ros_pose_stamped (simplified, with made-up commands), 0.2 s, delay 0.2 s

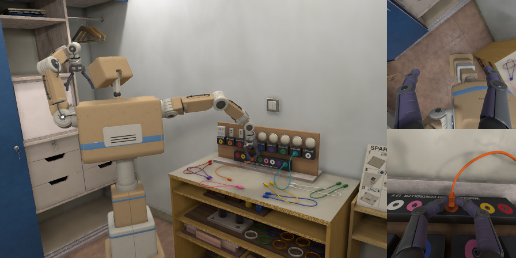R 19 -812 80, 13 -18 -97, 83 56 0, 7, tips 0 -12 146, 0 12 146. L 332 198 588, 15 -1 -99, 0 -100 1, 126, tips 0 75 146, 0 -74 147. Base. Camera -1657 93 741, 93 -28 -23, -30 -95 -5
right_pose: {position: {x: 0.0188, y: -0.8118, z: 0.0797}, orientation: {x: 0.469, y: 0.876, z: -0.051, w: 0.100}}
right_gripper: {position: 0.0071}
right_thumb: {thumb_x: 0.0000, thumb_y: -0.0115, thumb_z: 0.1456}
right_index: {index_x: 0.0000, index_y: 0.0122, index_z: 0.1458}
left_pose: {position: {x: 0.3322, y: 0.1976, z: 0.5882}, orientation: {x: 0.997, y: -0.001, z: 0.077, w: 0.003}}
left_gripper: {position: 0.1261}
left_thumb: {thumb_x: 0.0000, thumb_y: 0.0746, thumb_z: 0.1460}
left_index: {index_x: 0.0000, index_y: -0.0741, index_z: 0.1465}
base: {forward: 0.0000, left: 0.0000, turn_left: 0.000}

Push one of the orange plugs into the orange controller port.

right_pose: {position: {x: 0.0250, y: -0.8204, z: 0.0796}, orientation: {x: 0.468, y: 0.876, z: -0.053, w: 0.102}}
right_gripper: {position: 0.0000}
right_thumb: {thumb_x: 0.0000, thumb_y: 0.0135, thumb_z: 0.1314}
right_index: {index_x: 0.0000, index_y: -0.0238, index_z: 0.1233}
left_pose: {position: {x: 0.3318, y: 0.1978, z: 0.5881}, orientation: {x: 0.997, y: -0.001, z: 0.077, w: 0.003}}
